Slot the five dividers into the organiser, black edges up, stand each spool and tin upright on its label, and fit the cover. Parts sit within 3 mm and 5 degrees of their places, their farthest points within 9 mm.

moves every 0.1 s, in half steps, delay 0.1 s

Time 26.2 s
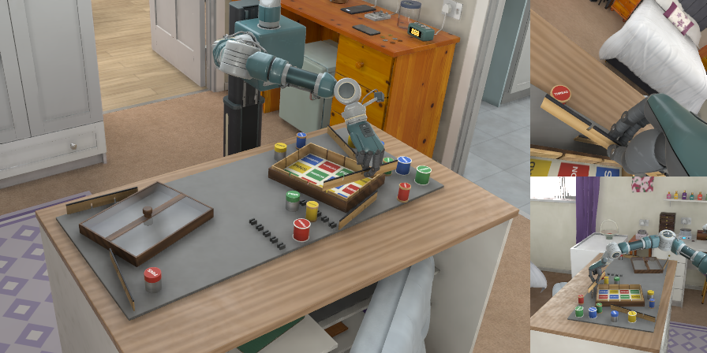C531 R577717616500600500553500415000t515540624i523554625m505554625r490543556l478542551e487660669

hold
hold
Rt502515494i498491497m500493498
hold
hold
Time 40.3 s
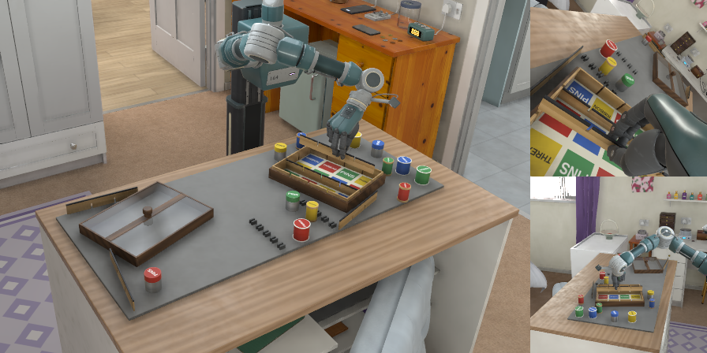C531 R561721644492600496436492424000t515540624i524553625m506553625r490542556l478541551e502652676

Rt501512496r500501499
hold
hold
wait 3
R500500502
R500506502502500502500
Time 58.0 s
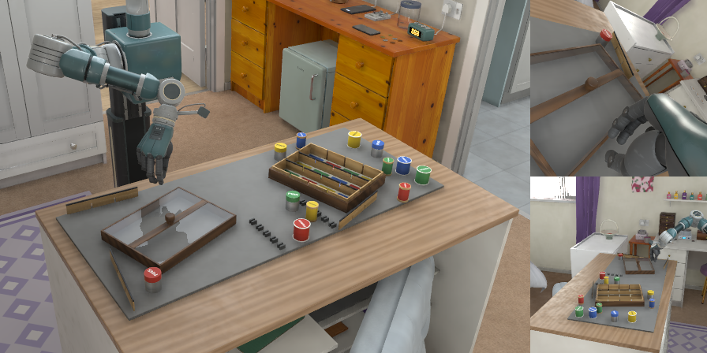C531 R432720603498600498478497403013t515533624i524561625m506561625r490540566l478539560e356652633

R438502499502462498500
R438504499502462498500e392544520
R438504497502462500500e395554524
R438504497500462500500
R438502497500462500500
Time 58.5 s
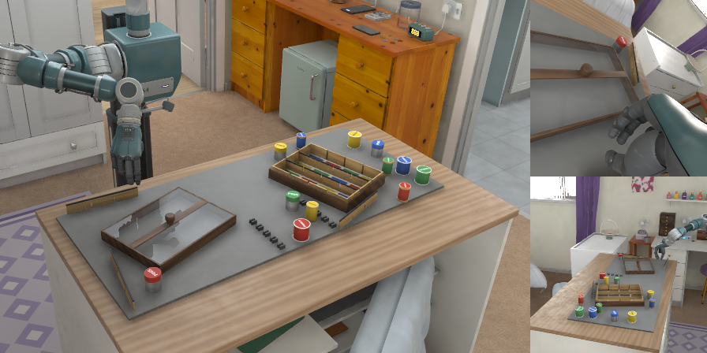C531 R416720601499600499513499401013t515533624i524561625m506561625r490540566l478539560e328663639

R438504499502462500500
R440504499502462500500
R448508499502466500500
R458508499502472500500
R476504501500484500500
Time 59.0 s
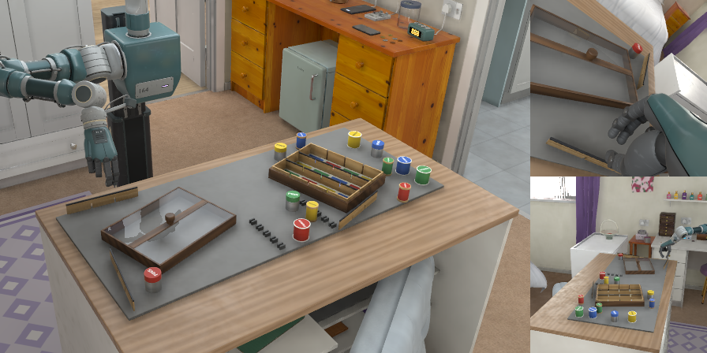C531 R400721601500600500544500410013t515533624i524561625m506561625r490540566l478539560e310676651

hold
hold
hold
hold
R500502502
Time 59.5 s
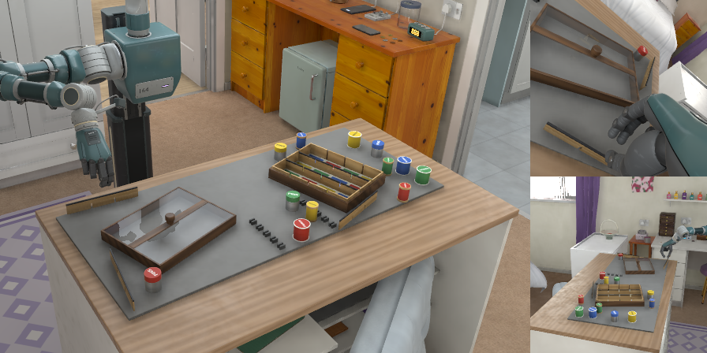C531 R398721600500600500548500412013t515533624i524561625m506561625r490540566l478539560e309677652

R500504502
R500504502
R500504504
R500502504
hold
hold
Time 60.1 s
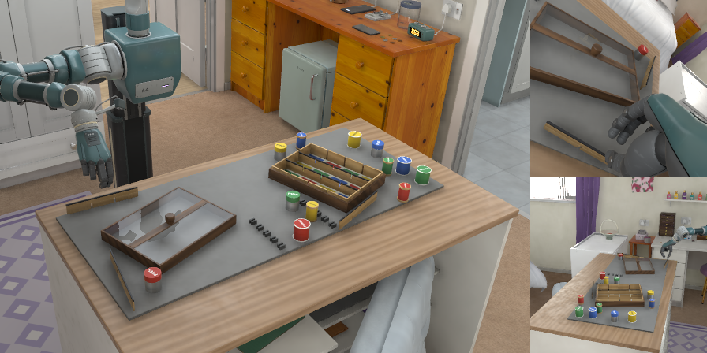C531 R398722600500600500548500412013t515533624i524561625m506561625r490540566l478539560e309678652

R498516502
R496534502500498500500
R496550502502496500500
R496552502
R498546504
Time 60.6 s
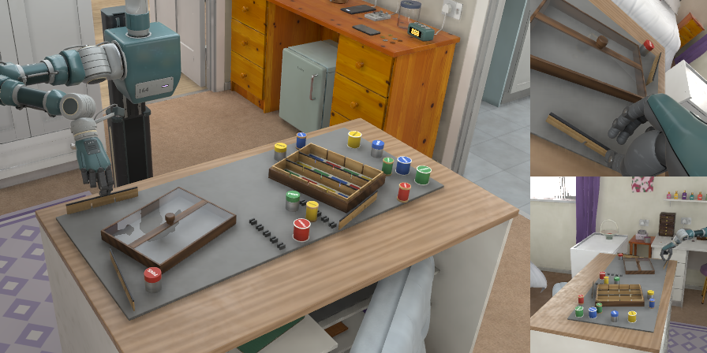C531 R397732600500600501550501413013t515533624i524561625m506561625r490540566l478539560e308680652

R500534504
R500518504
hold
hold
Rt500502500i500497500m500497500
Rt500505500i500495500m500495500
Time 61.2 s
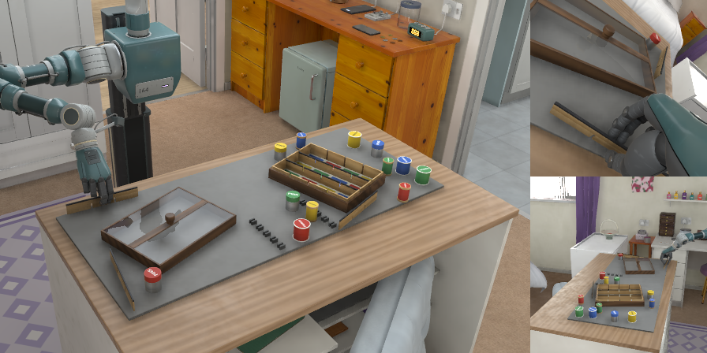C531 R397735600500600501550500413012t515533624i524561625m506560626r490540566l478539560e308681652

Ri500495500m500494500
Rt500504500i500495500m500494500
Rt500504500i500495500m500494500
Rt500504500i500495500
Rt500503499i499498499m500498499
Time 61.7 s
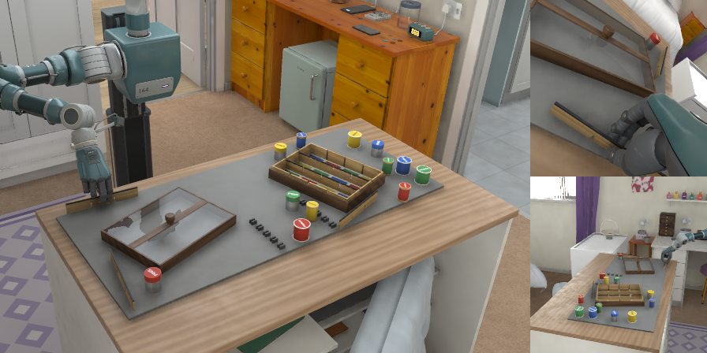C531 R397735600500600501550500413000t515538625i524553626m507553626r490540566l478539560e308681652

Rt501510496i499497498m499496497r500500498l501501498
Rt502515494i498495497m499493496r500500497
Rt502515494i499494497m499493496l501500497
Ri498492497m499492496r500500497l501500497
Rr500500497
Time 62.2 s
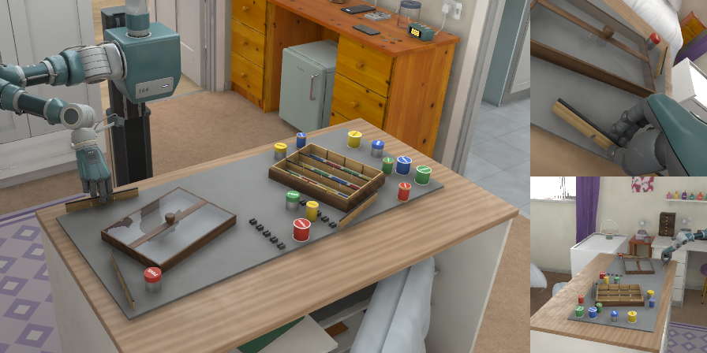C531 R397735600500600501550500413000t515540624i524554625m506553625r490540563l479539557e308681652

Rr500500497l500500498
Rr500500497l500500498
hold
Rt501514495r499501497l500501498
hold
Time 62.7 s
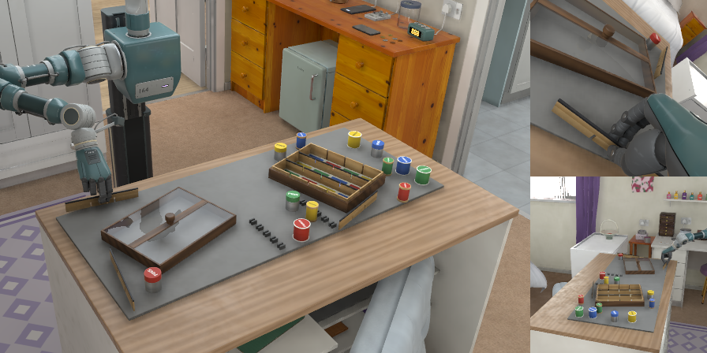C531 R397735600500600501550500413000t515539624i523553625m506552625r490540559l479540553e308681652

R502500502
Rr500501499l500501499
hold
hold
R500488504r500501499l500501499
R500474504
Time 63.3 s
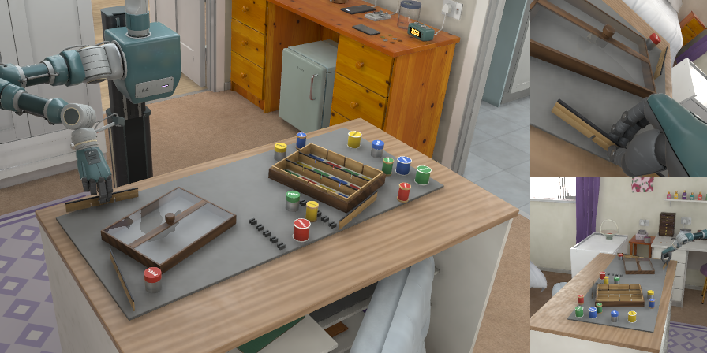C531 R397735600500600501550501413000t515539624i523553625m506552625r490542557l478541552e308681652

R502460504
R502452502
R502446502
R500444502
R502448502
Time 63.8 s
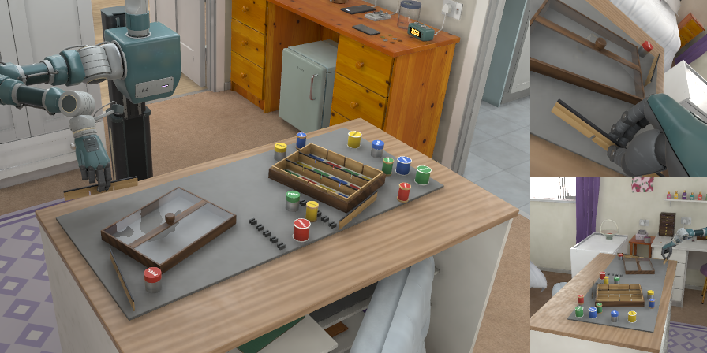C531 R397723600500600500550500413000t515539624i523553625m506552625r490542556l478542551e308679652

R502458504
R502476504
hold
hold
R500502502
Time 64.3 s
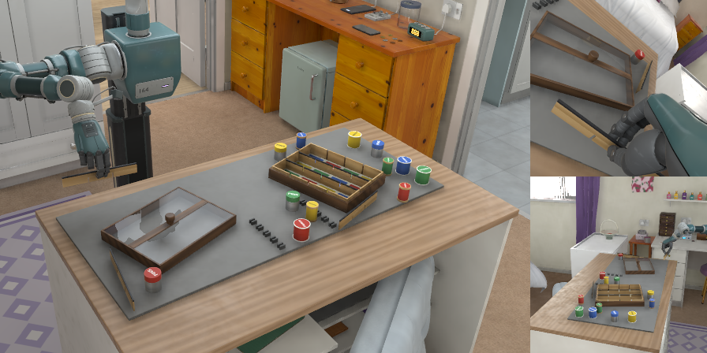C531 R397716600500600501550500413000t515539624i523553625m506552625r490542556l478542551e308678652

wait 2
B501501503
B506504513
B512509529
B519514544
B524518557
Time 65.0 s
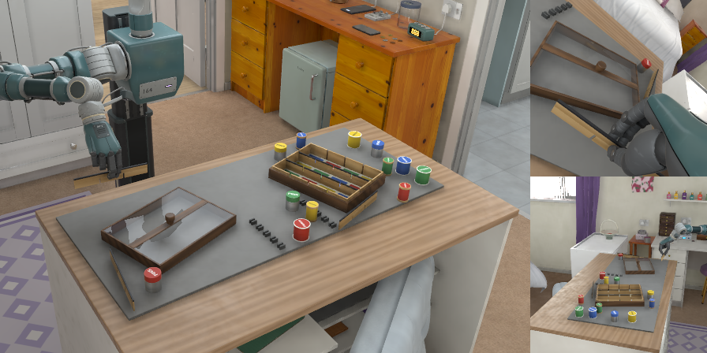C531 R414716599500600501556501417000t515539624i523553625m506552625r490542556l478542551e320678644

B528522566
B530523572
B530524575
B530524576
Rt500514495r500501500 B530524572
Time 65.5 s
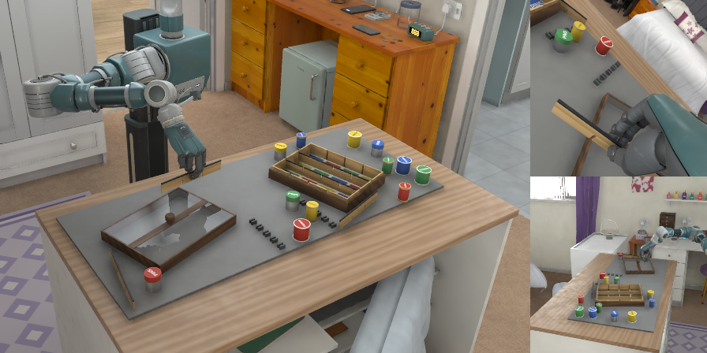C531 R469715604500600500575500434000t515539624i523553625m506552625r490542556l478542551e365680624

B528523565
B524520555
B518515543
B512509529
B506504514
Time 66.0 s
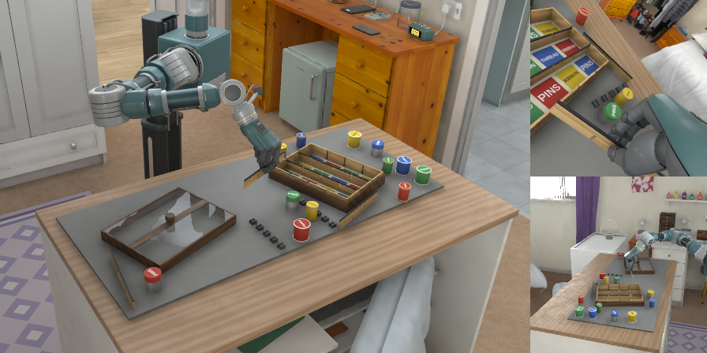C531 R510716616499600500587501450000t514539624i523553625m505552625r490543556l478542551e402680616

hold
hold
hold
hold
hold
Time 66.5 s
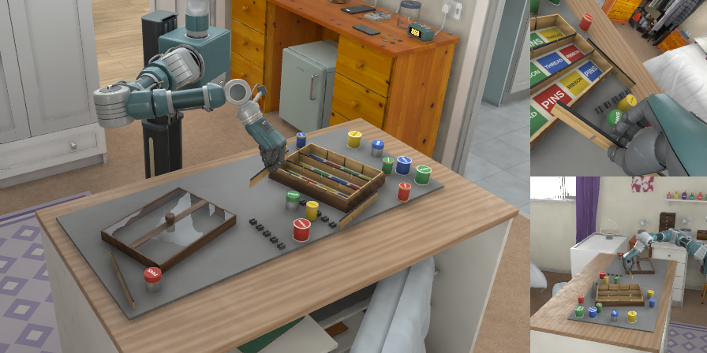C531 R509716616500600500587500450000t514539624i523553625m505552625r490543556l478542551e404680616

hold
hold
hold
R510502514500502498500
R525504531498502498500
R539506549496504498500
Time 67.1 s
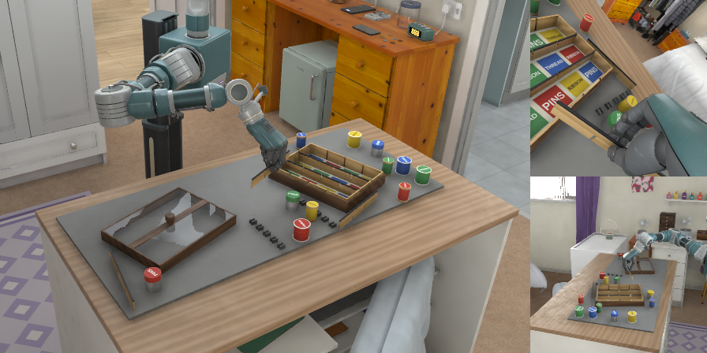C531 R511716618501600500586500449000t514539624i523553625m505552625r490543556l478542551e407678615

R549506559496506498500
R560506573496506496500
R566506579494506496500e624428499
R566506583494506496500e634428509
R564504579496506494500e639436521
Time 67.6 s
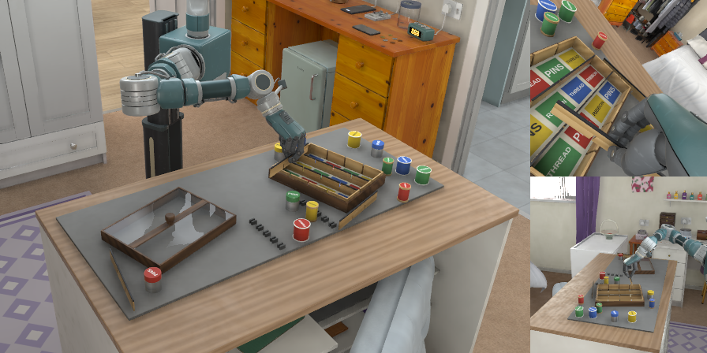C531 R527717636502600495584495445000t514539624i523553625m505552625r490543556l478542551e429665614

R556508569496506496500e631448527
R545510557496506496500
R529518535
R512524516
R500518500
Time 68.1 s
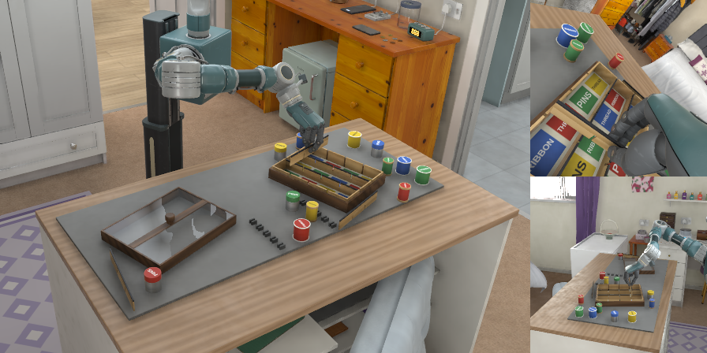C531 R540720651505600492581491442000t514539624i523553625m505552625r490543556l478542551e448660617

hold
R496502498
hold
hold
hold
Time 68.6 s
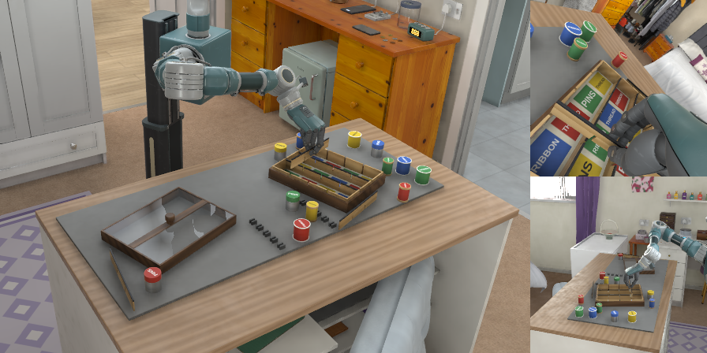C531 R540722651505600492581491442000t514539624i523553625m505552625r490543556l478542551e448660617

R496502494
R496502492
hold
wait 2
R496502498500502500500
R494506500500504500500
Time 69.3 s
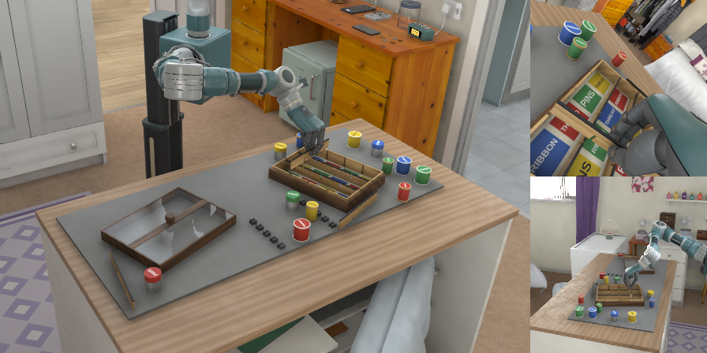C531 R540722651505600492581491441000t514539624i523553625m505552625r490543556l478542551e448661617

R496510504498504500500
R498512502
R500510498
R500510494
R500508494
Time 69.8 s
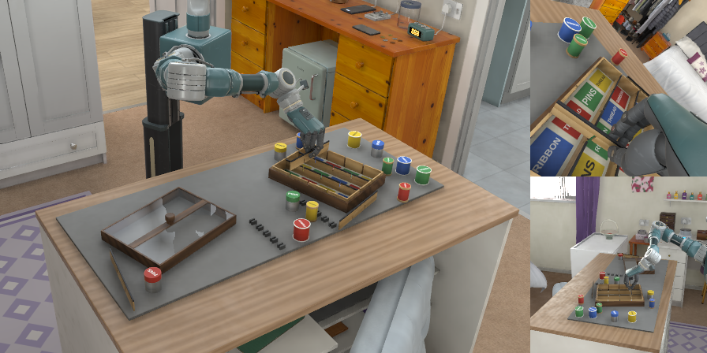C531 R540724651504600491580491440000t514539624i523553625m505552625r490543556l478542551e450661617

R498510496
R496510498
R494510500i499494498m500492496
R496510498502500498500
R498510498
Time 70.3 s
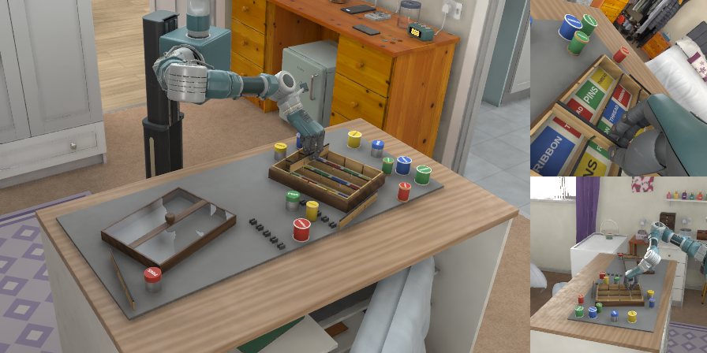C531 R540726651505600491579491440000t514539624i523553625m506552625r490543556l478542551e450662617

R498508498502500498500
R498504500500502500500
R496500500500504500500
R500500498500498500500
R502502496500494500500
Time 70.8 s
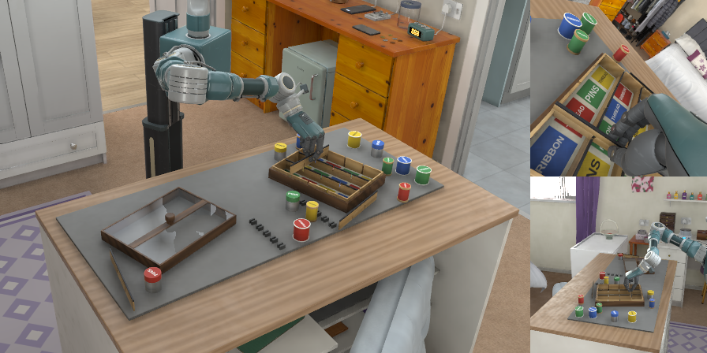C531 R540727651505600492579491440000t514539624i523553625m506552625r490543556l478542551e450663617

R498506496502496498500
R494508496504502496500
R494510494504502496500
R494512494504502498500
R494512496
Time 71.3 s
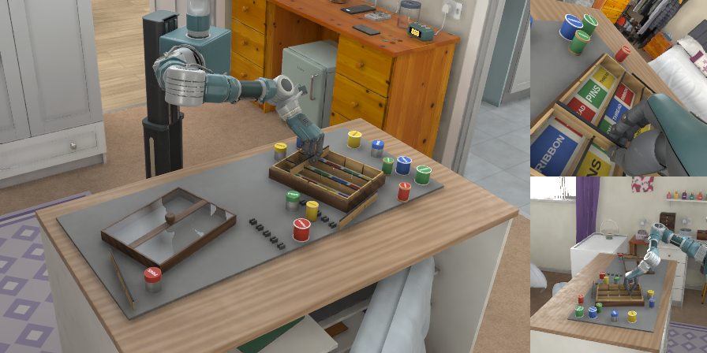C531 R540729651507600494579491440000t514539624i523553625m506552625r490543556l478542551e449665616

R496512496
R496512496
R496512496
R496512498
R498512498
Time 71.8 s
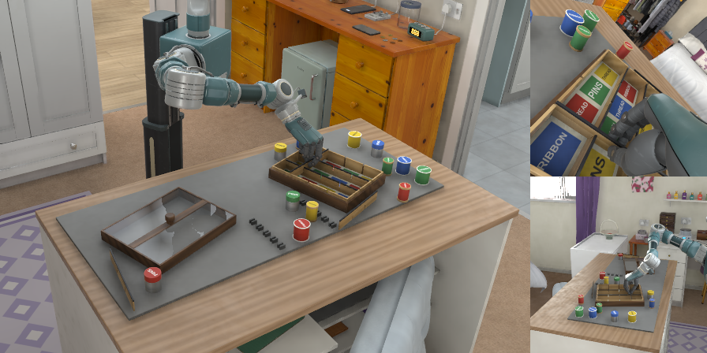C531 R540732651507600495579491439000t514539624i523553625m506552625r490543556l478542551e449666616

R498510498
R498510498
R498512498
R498512498
hold
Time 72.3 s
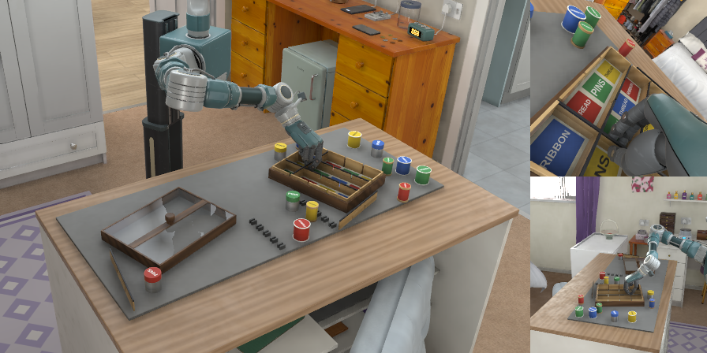C531 R540734651508600495579491439000t514539624i523553625m506552625r490543556l478542551e450667615

hold
Rt500507498i499497499m500496498
R496504496t501500500i500499500m500499500
Rt500499500i500501500m500501500e530484511
R496500498t500499500i500502500m500502500
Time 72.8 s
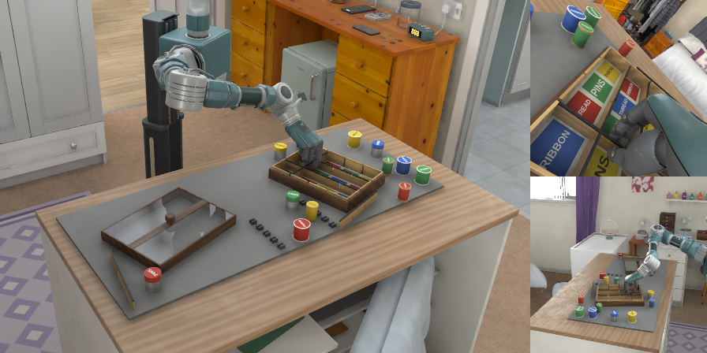C531 R540734651508600495579491439001t515537624i523553626m506553626r490543556l478542551e450666616

R496486498t500499500i500503500m500503500
R496468496t500498500i500503500m500503500
R492450490500504500500t500495500i500506500m500507500r500498503l501498502
R482444480500510500500t500496500r500497504l500499503
R461458457500522500500r500498506l501498506
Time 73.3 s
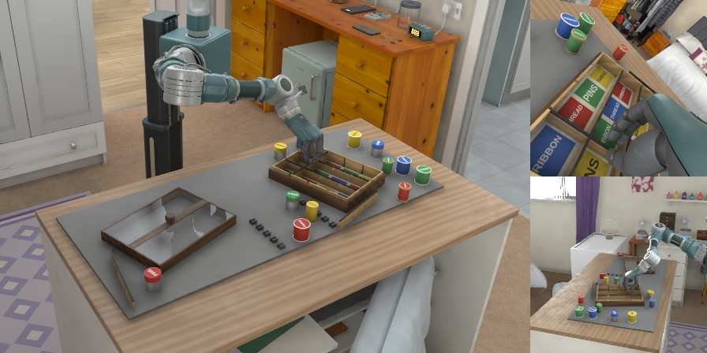C531 R538725649507600494577491437012t514533624i523560625m506560626r490541559l478541553e446663616

R438476431502532500500l500499504
R426490416502536502500t501500500e456498495
R422498410502538502500r500500502l500500502e456502497
R424502412500538502500r500500502e458506497
R424502412500538502500r500500502
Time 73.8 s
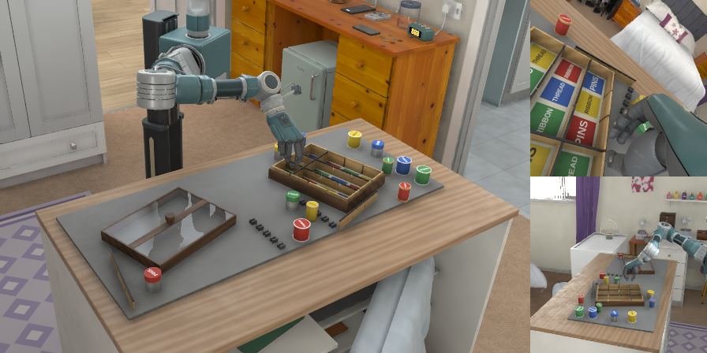C531 R520721629505600494553493416014t515533624i523561626m506562626r490540564l478540558e427667613

R424502412500540502500r500500502l500500501
R422502412502540500500
R422502412502538500500
R422502412500538502500l501499501
R424502412500538502500
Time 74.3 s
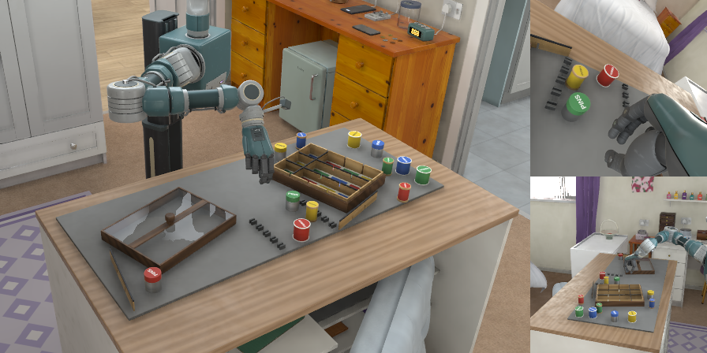C531 R498721603501600494517494402014t515533624i523561626m506562626r490540566l479539559e409677614

R424502412502538502500
R424500412502538500500
R424502412500540500500
R422502414500540500500
R424502414500538500500
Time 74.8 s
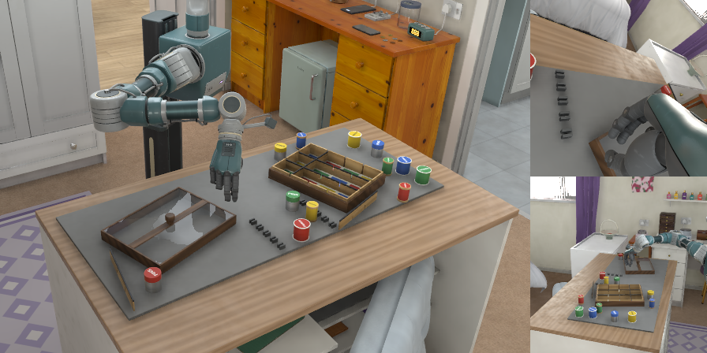C531 R478721581500600496481496402014t515533624i523561626m506562626r490540566l479539560e399684617

R424502412502538500500
R422502412502538500500
R422502412500538500500
R422504412500538500500
R424502412500540500500
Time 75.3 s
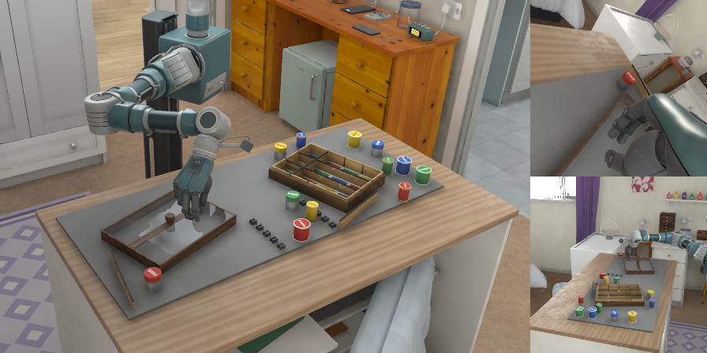C531 R459721560499600498452498413014t515533624i523561626m506562626r490540566l479539560e396686618

R424502412500540500500
R424502412500538500500
R424504412500538500500
R426504412500538500500
R428504412500536500500e552464487
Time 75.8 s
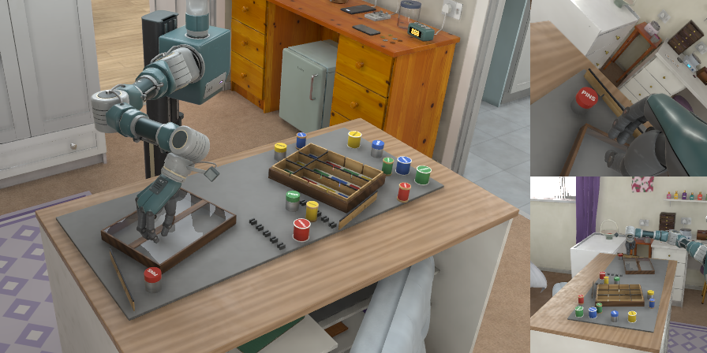C531 R439721538499600500424499435014t515533624i523561626m506562626r490540566l479539560e404682615

R436504417500532500500e562462485
R444502425500528498500e570474486
R459510441500522500500
R471512451498516500500
R485508466
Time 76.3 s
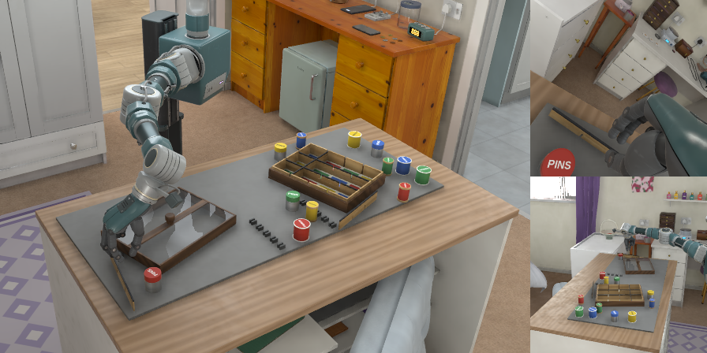C531 R426722522500600500411500455014t515533624i523561626m506562626r490540566l479539560e425678612

R494506480
hold
hold
R498520488
R496540488502502500500
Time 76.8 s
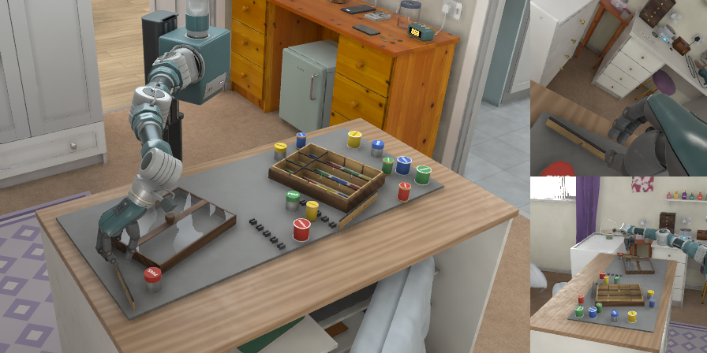C531 R425724521500600499411500455014t515533624i523561626m506562626r490540566l479539560e427679611

R492554488
R494556488502502500500
R496548488
R498536488
R500522488
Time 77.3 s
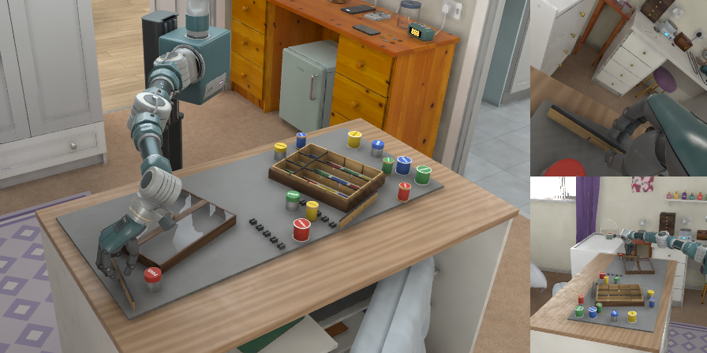C531 R424735522500600500410500457014t515533624i523561626m506562626r490540566l479539560e426684611

hold
hold
Rt500502500i501497500m500496500
Rt500504500i501495500m500494500
Rt500504500i500494500m500494500
Rt500504500i500494499m500494499
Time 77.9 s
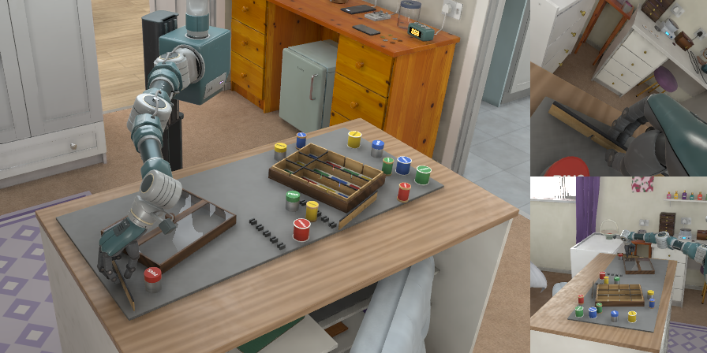C531 R424736522500600500410500457007t515535624i524558626m506557626r490540566l479539560e426684611

Rt500504500i500494499m500494499
Rt500504500i500496500
Rt500504499i499499500m500499499
Rt501510496i498497498m499497498r500500498l500501498
Rt501515494i498494497m499494496r500500497l500500497
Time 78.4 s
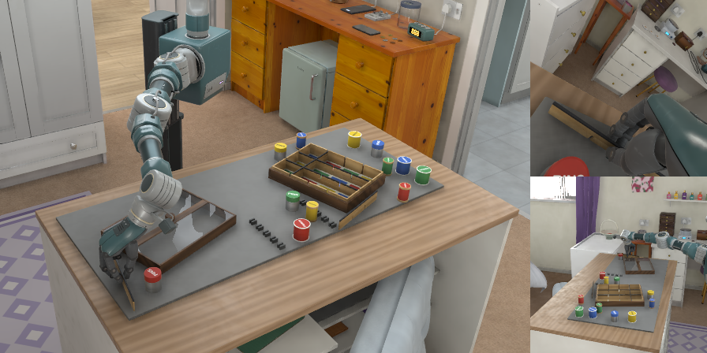C531 R424736522500600500410500457000t515538625i524553626m507553625r490540566l479539560e426684611

Rm499493496l501500497
Rt501514495i498492497m499492496r500500497l501500497
Rr500500497
Rr500500497l500500498
Rt502514495m500493497r500500497l500500498
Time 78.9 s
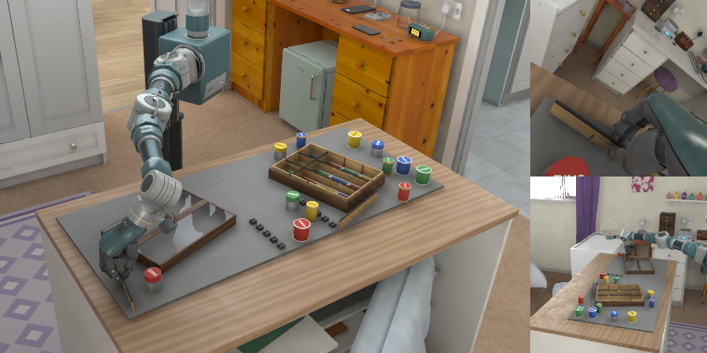C531 R424736522500600500410500457000t515539624i523553625m505552625r491540561l479539555e426684611

hold
Rr499501497l500501498
hold
R500506488
Rr500501499l500501499
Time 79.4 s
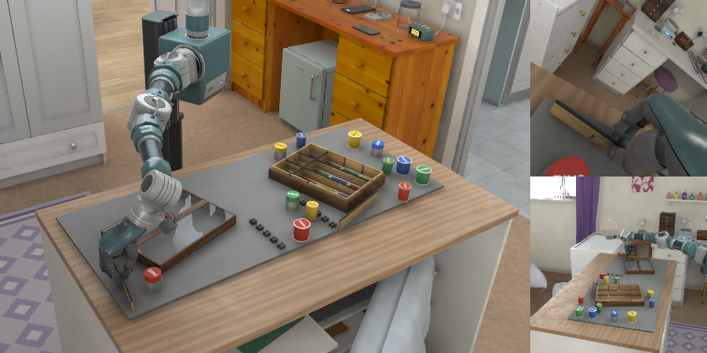C531 R424736522500600500410500457000t515539624i523553625m506552625r490541557l479540552e426684611

hold
R498506488
Rt501514495r500502499l500501499
hold
R498496488
R500478488
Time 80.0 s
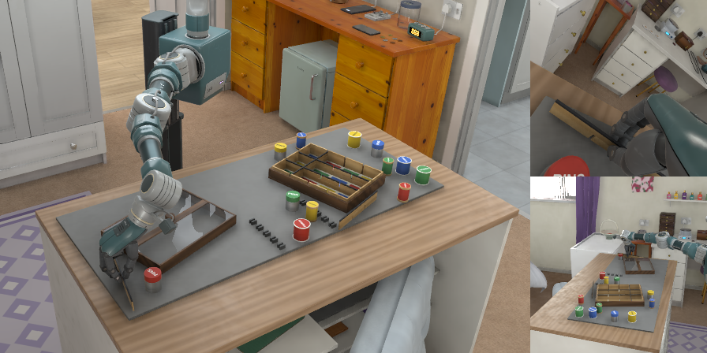C531 R424735522500600500410500457000t515539624i523553625m506552625r490543556l478542550e426684611

R500454488
R500436488
R510436500502492500500
R532452521502482502500
R553470545502472502500
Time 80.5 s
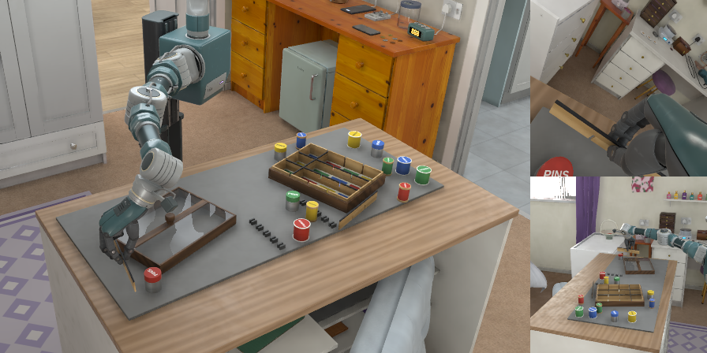C531 R427721524499600501413500451000t515539624i523553625m506552625r490543556l478542550e420677612

R569486564500466500500
R580496574500462500500
R584502576502462500500
R584504576502462500500
R584504576502462500500
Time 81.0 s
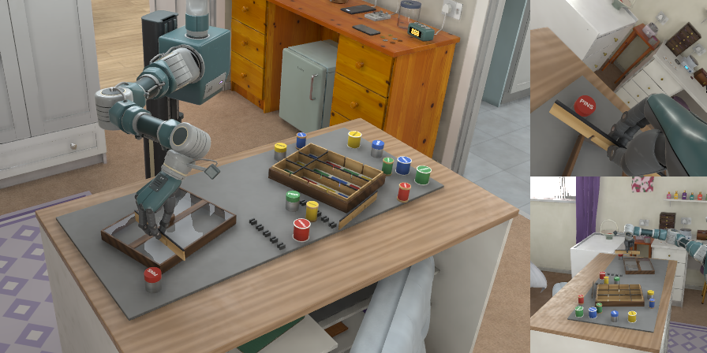C531 R448718544498600499433498426000t515539624i523553625m506552625r490543556l478542550e403682616

R582504576502460500500
R582506578502460500500
R584506578502462500500
R584504576502462500500
R584504576502460500500
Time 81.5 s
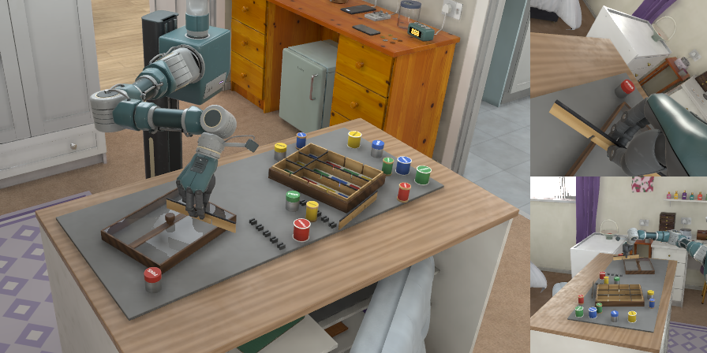C531 R472718566497600498466497406000t515539624i523553625m506552625r490543556l478542550e402683616

R582504576502460500500e530474493
R580504576500462500500e538466491
R580502576500462500500
R580504578500462500500
R582502576500462500500
